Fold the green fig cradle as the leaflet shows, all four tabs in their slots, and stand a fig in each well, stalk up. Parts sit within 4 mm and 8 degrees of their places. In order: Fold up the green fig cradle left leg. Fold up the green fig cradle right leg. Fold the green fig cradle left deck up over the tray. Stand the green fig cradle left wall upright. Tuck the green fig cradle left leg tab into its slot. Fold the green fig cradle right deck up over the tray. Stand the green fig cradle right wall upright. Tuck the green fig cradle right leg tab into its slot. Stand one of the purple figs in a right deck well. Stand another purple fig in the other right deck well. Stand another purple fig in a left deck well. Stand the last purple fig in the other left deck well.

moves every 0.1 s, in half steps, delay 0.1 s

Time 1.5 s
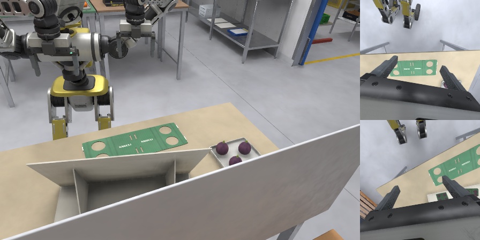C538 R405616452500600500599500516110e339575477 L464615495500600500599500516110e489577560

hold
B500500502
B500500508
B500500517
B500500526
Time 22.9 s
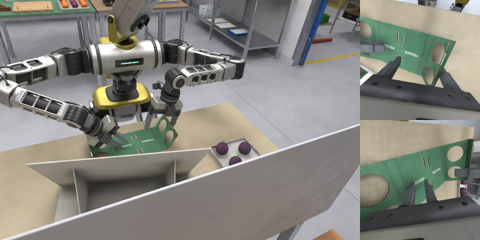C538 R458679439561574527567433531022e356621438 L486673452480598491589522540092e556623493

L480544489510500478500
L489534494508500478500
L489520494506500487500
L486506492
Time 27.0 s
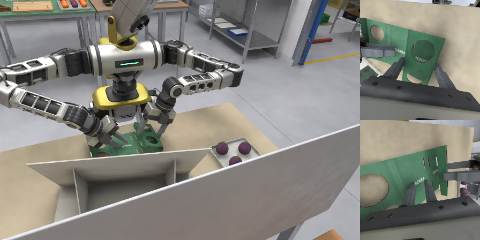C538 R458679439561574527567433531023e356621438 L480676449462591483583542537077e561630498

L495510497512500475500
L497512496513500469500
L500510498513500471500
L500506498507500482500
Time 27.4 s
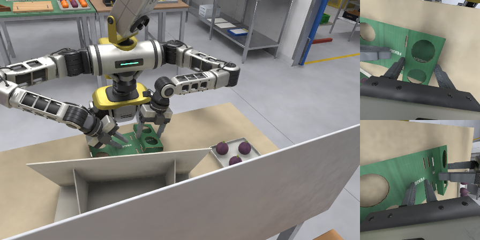C538 R458679439561574527567433531023e356621438 L479677449477597489588526540075e555626491

hold
hold
hold
hold
hold
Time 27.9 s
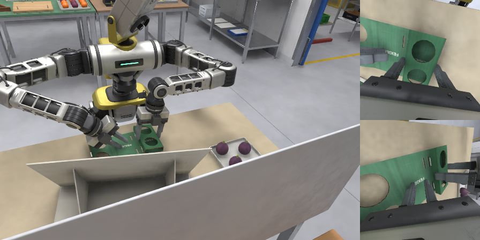C538 R458679439561574527567433531023e356621438 L479678449484598493590517540075e551625488

hold
L500502498
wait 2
L500506498504500491500
L498508500509498480500
L498510500511498480500
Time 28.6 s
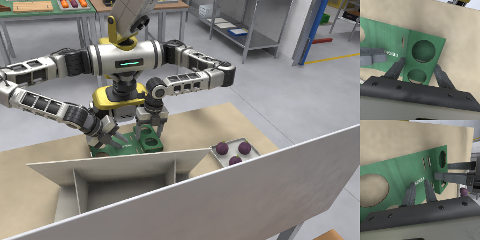C538 R458679439561574527567433531023e356621438 L479679449489599495590512541074e550624487

L498508498509500484500
L498506498506500491500
hold
hold
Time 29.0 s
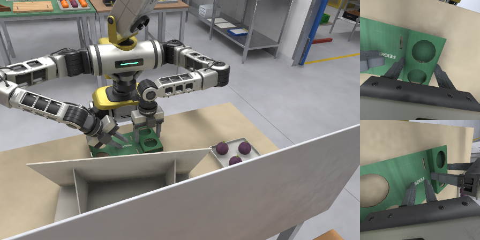C538 R458679439561574527567433531023e356621438 L479680449500600500591500542075e543622482

L500502500500500500507
hold
hold
L500502498
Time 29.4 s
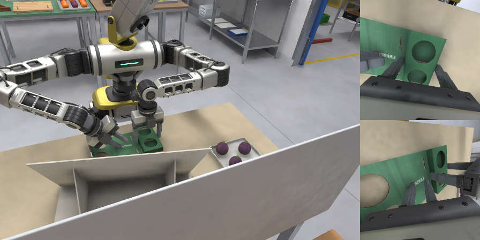C538 R458679439561574527567433531023e356621438 L479680449500600500591500541082e543622482

R503514504 L500498498
R503494504499500504500 L500480498497498505500
R501468504498498509517e508472499 L500460500494498511468
R487442496493498516500e503454506 L509460504491500520500
R469434485490500522525 L516470507487500529460
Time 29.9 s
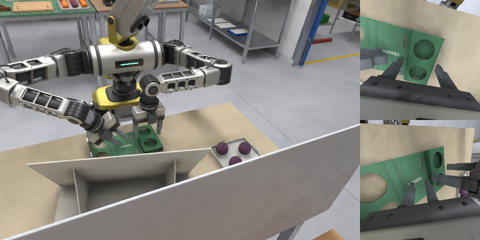C538 R458674439558577527570437533039e357619438 L479674449494600497590507542082e545621483

R462452483491500520500 L513484506489500527460
R464474482495500515509 L507496503492500522460
R464484482496500513500 L502502502491500518500e530514531
R462486483494498513520 L502502502491500520460
